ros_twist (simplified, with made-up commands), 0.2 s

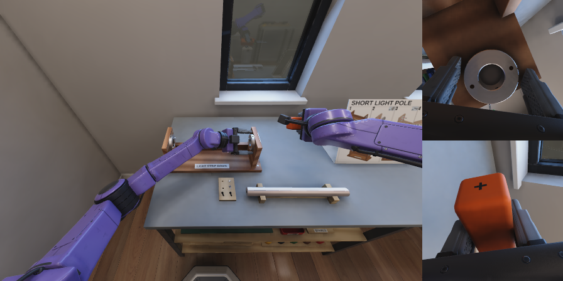R 559 -324 267, 79 -26 -55, 57 0 82, 46. L 603 -165 123, 24 -91 -34, 82 0 57, 83. Base. Head 0 45. Camera 132 0 606, 71 0 -71, 0 -100 0

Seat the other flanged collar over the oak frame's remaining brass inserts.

right_twist: {linear: {x: 0.000, y: 0.000, z: 0.000}, angular: {x: 0.00, y: 0.00, z: 0.00}}
right_gripper: {position: 0.036}
left_twist: {linear: {x: 0.000, y: 0.000, z: 0.000}, angular: {x: 0.00, y: 0.00, z: 0.00}}
left_gripper: {position: 0.086}
cmd_vel: {linear: {x: 0.000, y: 0.000}, angular: {z: 0.00}}
head: {pan: 0.00, tilt: 0.00}
